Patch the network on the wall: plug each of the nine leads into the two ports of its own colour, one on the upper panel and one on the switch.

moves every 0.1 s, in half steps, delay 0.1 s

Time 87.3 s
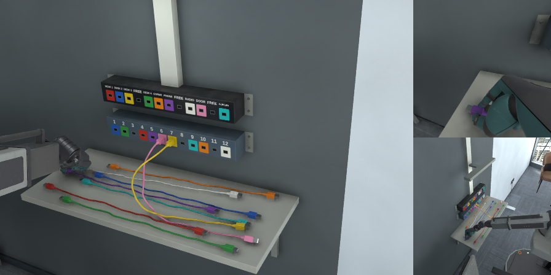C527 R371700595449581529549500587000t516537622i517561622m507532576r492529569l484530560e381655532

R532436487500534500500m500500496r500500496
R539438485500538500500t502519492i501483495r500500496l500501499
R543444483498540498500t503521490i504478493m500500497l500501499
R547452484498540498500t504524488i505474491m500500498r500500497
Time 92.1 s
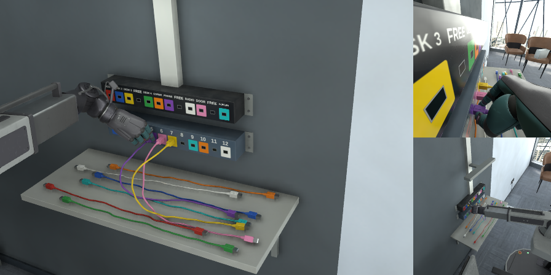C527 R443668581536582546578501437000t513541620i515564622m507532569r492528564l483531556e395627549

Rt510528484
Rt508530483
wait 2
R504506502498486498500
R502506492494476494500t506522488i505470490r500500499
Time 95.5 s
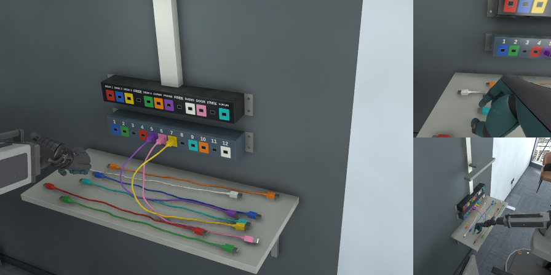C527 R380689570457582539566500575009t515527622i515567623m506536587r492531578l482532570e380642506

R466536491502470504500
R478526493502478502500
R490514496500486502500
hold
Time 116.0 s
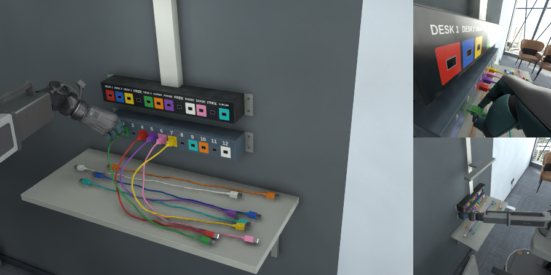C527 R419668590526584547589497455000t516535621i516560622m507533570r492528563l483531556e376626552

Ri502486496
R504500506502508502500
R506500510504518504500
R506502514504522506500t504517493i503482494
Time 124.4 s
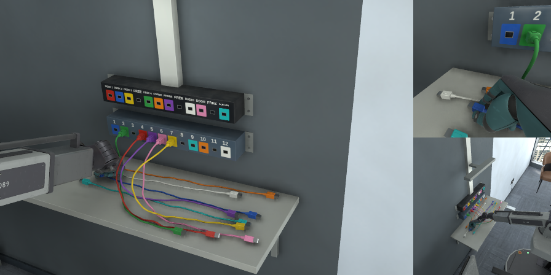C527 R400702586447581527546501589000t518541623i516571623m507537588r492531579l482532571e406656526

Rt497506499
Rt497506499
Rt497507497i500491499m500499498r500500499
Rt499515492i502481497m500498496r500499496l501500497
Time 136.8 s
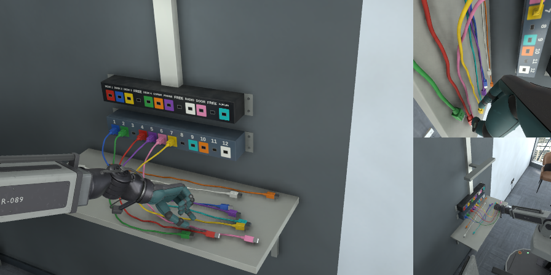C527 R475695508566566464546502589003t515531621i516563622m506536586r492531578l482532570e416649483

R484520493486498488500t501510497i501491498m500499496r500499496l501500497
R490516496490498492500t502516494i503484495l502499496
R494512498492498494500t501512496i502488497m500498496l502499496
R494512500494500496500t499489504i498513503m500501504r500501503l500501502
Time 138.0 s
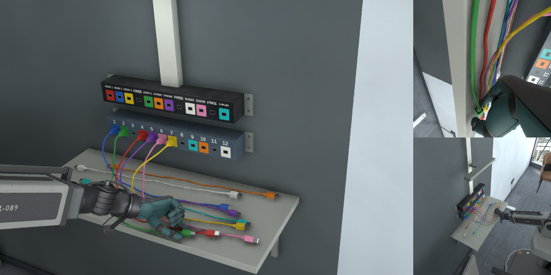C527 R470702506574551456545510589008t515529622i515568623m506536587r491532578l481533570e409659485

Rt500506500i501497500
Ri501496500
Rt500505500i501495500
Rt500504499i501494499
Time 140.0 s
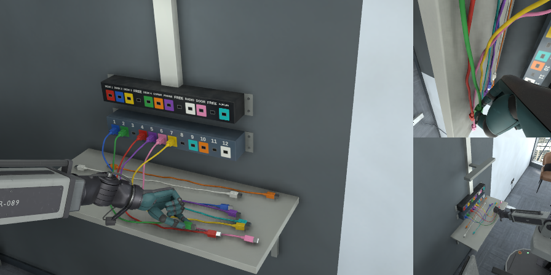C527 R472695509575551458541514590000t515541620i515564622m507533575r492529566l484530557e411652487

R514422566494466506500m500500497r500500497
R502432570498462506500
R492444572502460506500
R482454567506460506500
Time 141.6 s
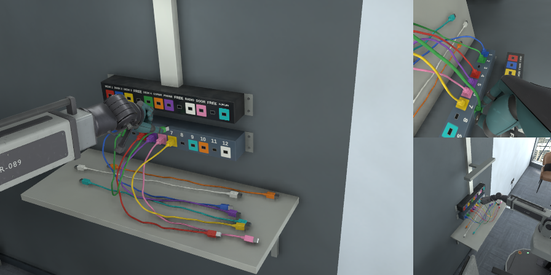C527 R454649558567558547440505580000t515540620i516563622m507532571r492529564l483531556e423615495

R461462533506460504500
R463466535504460504500
R469470537504462502500
R481480539504470502500
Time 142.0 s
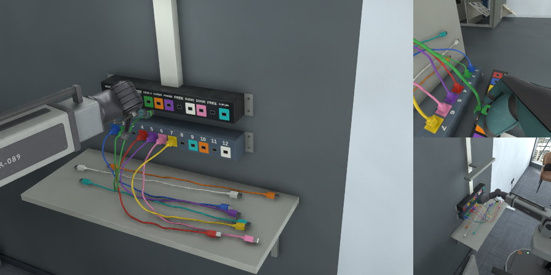C527 R445640566551556565420502560000t515540620i516563622m507532571r492529564l483531556e427610499

R493488536502480502500
R499496524500490502500
R502500510500496502500
hold
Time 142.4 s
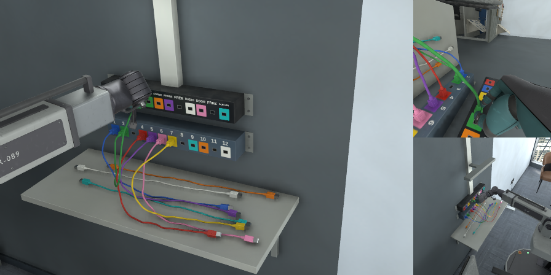C527 R442637573539555573412500547000t515540620i516563622m507532571r492529564l483531556e431607506

hold
hold
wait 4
R506504504
R508508506500502498500
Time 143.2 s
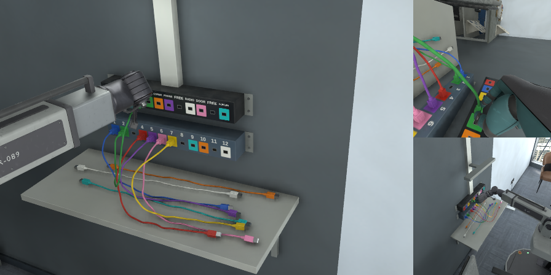C527 R441637573539556574412500547000t515540620i516563622m507532571r492529564l483531556e432608507

R510506508
R508502510
R508500512
R508500512
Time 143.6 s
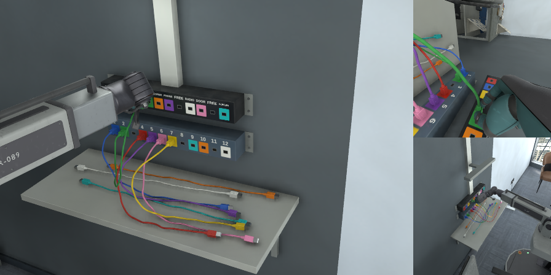C527 R443638575540555573412500547000t516541620i516563622m507532571r492529564l483531556e433608508

R510502514
R509504516
hold
hold
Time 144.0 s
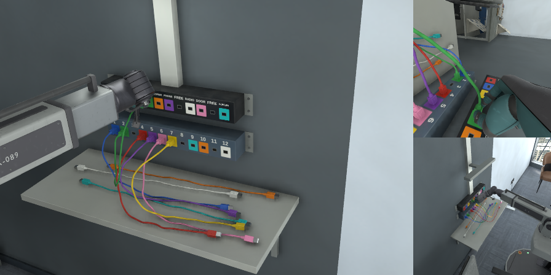C527 R443637575539555573412500547000t518541620i516563622m507532571r492529564l483531556e433608509

hold
hold
R504502500
R498500488
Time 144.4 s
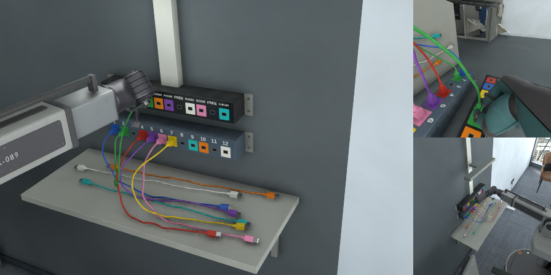C527 R443637576539555573412500547000t519542619i515563622m507532571r492529564l483531556e433608509

R496498486500500502500
R494496486
hold
hold
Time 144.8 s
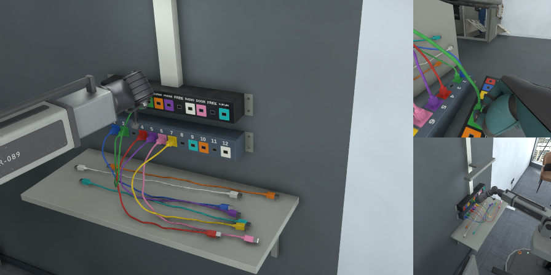C527 R442637573539555573412500547000t519541620i515563622m507532571r492529564l483531556e432608507

hold
R502502502498496494500
R502502502496490488500
R502502502495486484500
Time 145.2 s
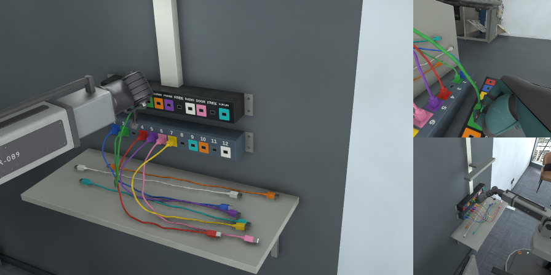C527 R442637573539555574411501546000t519541620i515563622m507532571r492529564l483531556e432608506

R504502504495486482500
R504500504497490484500
R504500502496492490500
R502500500498496496500
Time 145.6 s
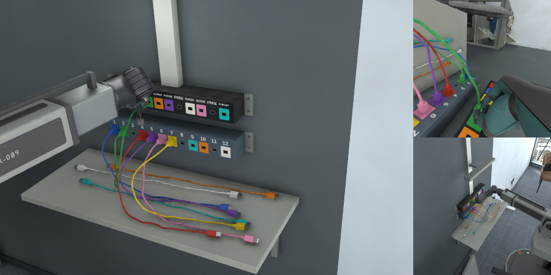C527 R442637574539553575408514538000t519541620i515563622m507532571r492529564l483531556e433606509

hold
hold
R502502504
R504502506
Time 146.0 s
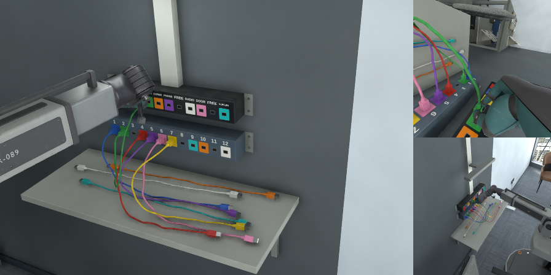C527 R442637574539553576408516536000t519541620i515563622m507532571r492529564l483531556e433605509

R506500508
R506500510
R506500510
R506500510
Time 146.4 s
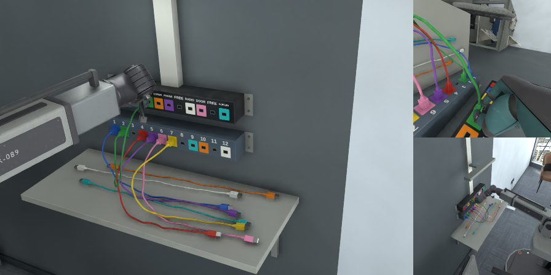C527 R443637575539553576408516536000t519541620i516563622m507532571r492529564l483531556e434605510

R508502512
R510502514
R510504514
hold
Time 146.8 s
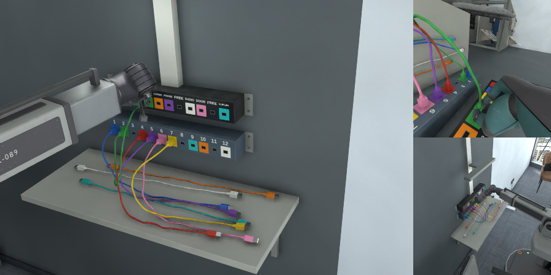C527 R443637576538553576408516536000t520542619i515563622m507532571r492529564l483531556e435605511

hold
hold
R504502500
R498500488500500500500
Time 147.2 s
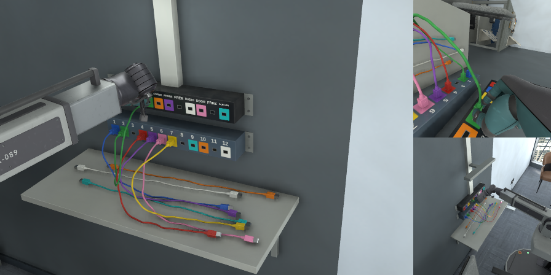C527 R443637576538553576408516536000t521542619i515564622m507532571r492529564l483531556e435605512

R496500486
R496498486
R498498492
hold
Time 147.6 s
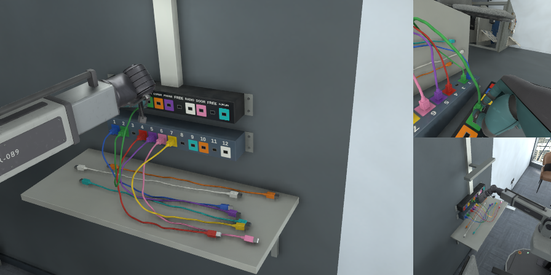C527 R443637573538553576408516536000t520542619i515564622m507532571r492529564l483531556e434605509

Rt498523488m500500499
hold
R502500502
R504502504502500496500
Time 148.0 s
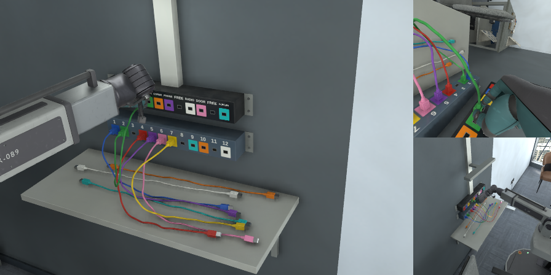C527 R443637573538553576408516536000t519541620i515563622m507533570r492529564l483531556e433605509

R504502506502500492500
R504502508502502492500
R502502506502502494500
R502502504502500496500
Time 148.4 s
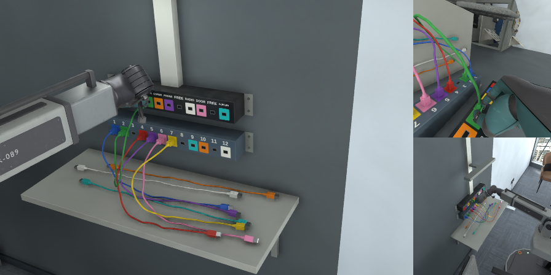C527 R443637574541550576409519537000t519541620i515563622m507533570r492529564l483531556e433605509

hold
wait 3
R500500502
R504500508
R508500514
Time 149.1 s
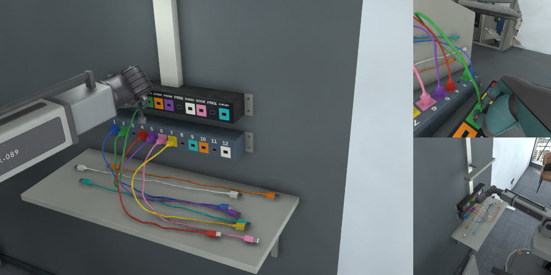C527 R443637575542549577409520537000t519541620i515563622m507533570r492529564l483531556e432606509

R509502516
R511502516
hold
hold
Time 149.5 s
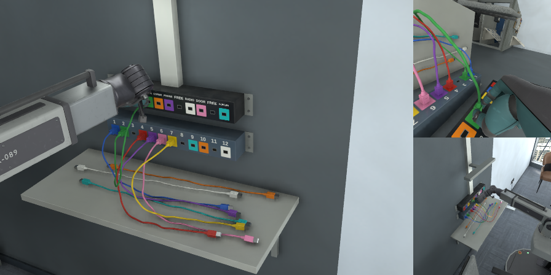C527 R443637576541549577409520536000t520542619i515564622m507533570r492529564l483531556e433606511

R504502502
R498500490500500502500
R496500486t500523488
R496498486
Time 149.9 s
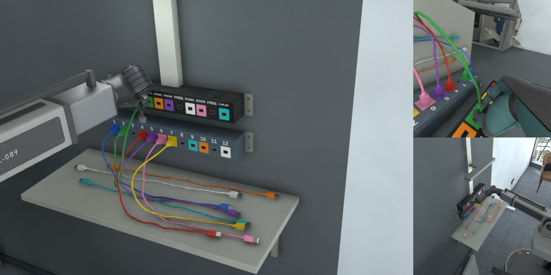C527 R443637575541549577409520536000t519541620i515564622m507533570r492529564l483531556e432605510

hold
hold
hold
R502502506500504504500
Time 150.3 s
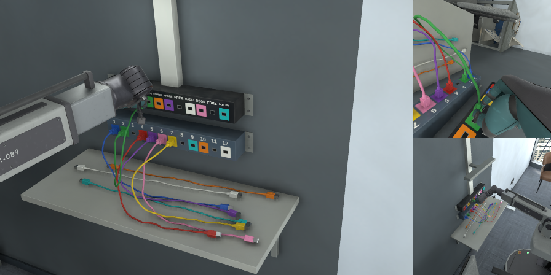C527 R443637573541550577409519536000t519541620i515564622m507533570r492529564l483531556e432605508

R502504512500506508500
R504504514
R506502512
R506500510
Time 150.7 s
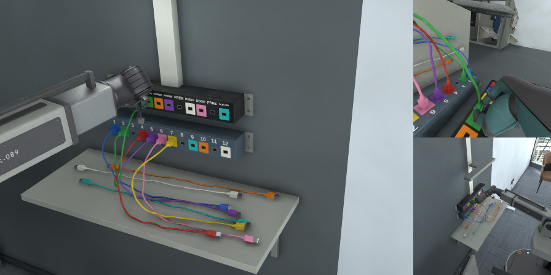C527 R443637575541551576409516538000t519541620i515564622m507532570r492529564l483531556e432606509

R506500510
R508502512
R510504514
R510504514
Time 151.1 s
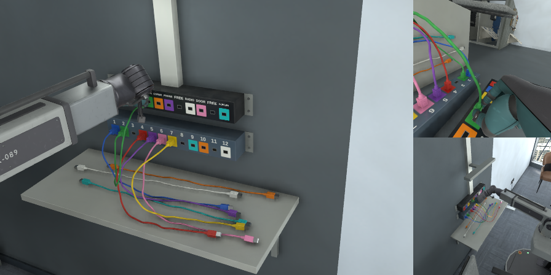C527 R443637576541551576409516538000t521542619i515564622m507532570r492529564l483531556e433606511

hold
hold
hold
R504502500
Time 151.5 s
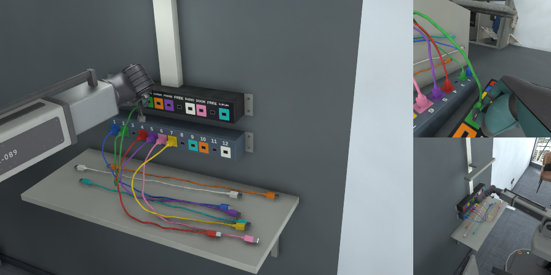C527 R443637576540551576409516538000t522542619i515564622m507532570r492529564l483531556e433605511

R498500488500500502500
R496500486
R496498486
R498498492
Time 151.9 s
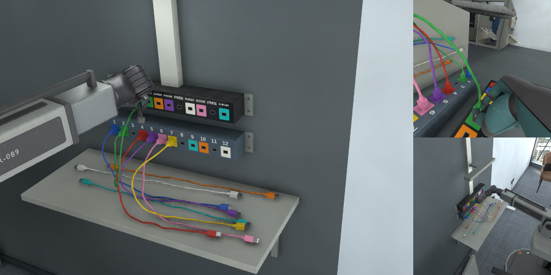C527 R443637574540552576409515538000t522542619i515564622m507532570r492529564l483531556e433605509

hold
hold
R502502502500494492500
R504502502500488486500
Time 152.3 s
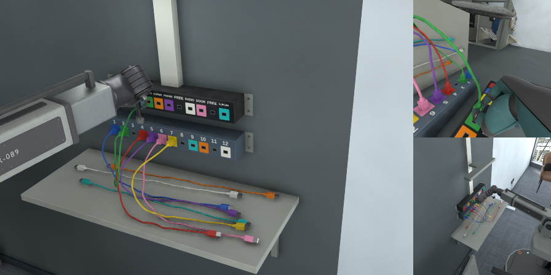C527 R442637574540551576409516538000t522542619i515564622m507532570r492529564l483531556e432605508

R504502502501486484500
R504502502500488488500
R502502502500492492500
hold
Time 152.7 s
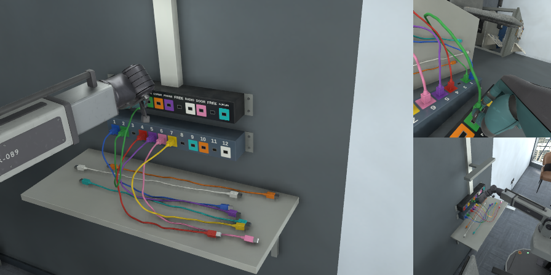C527 R443637574538547580408525529000t522542619i515564622m507532570r492529564l483531556e433605509

hold
Rt497523488
hold
R502500502
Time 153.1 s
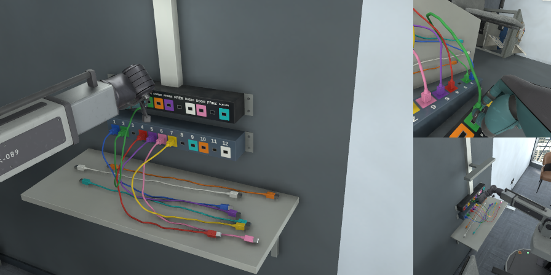C527 R443637574538547580408526529000t521542619i515564622m507532570r492529564l483531556e433605509

R504500506
R506500508
R508500510
R508500510
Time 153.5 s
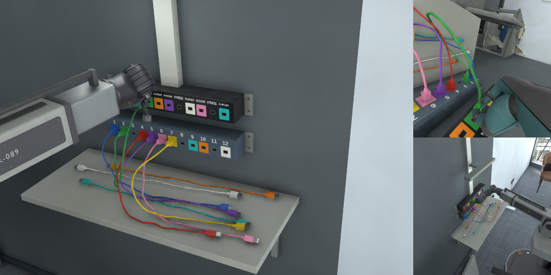C527 R443637575538547580408526529000t521542619i515564622m507532570r492529564l483531556e434605510

R506500510
R508502512
R510502514
R510502514
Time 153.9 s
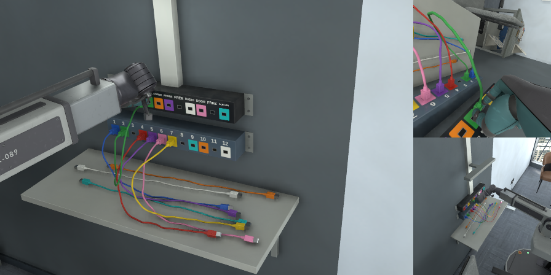C527 R444636576538547580408526528000t521542619i515564622m507532570r492529564l483531556e435605512

hold
hold
hold
R502502500
R498500490500500502500
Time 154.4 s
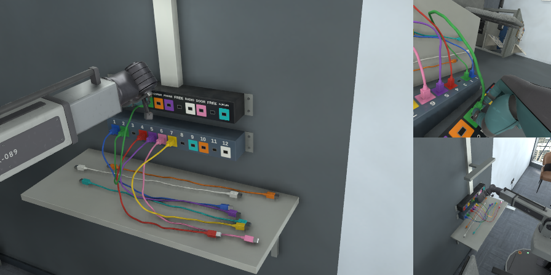C527 R444636576538547580408526528000t522543619i515564622m507532570r492529564l483531556e435605512

R498500486
R496498486
hold
hold
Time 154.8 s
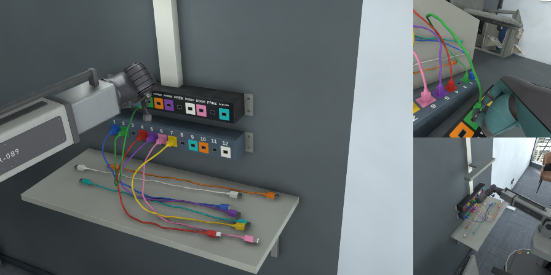C527 R443636574537547580407525528000t521542619i515564622m507532570r492529564l483531556e434604509

hold
R498502498496500492500t496522488
R494502494493500482500t496521489i505471490
R492504496487500474500
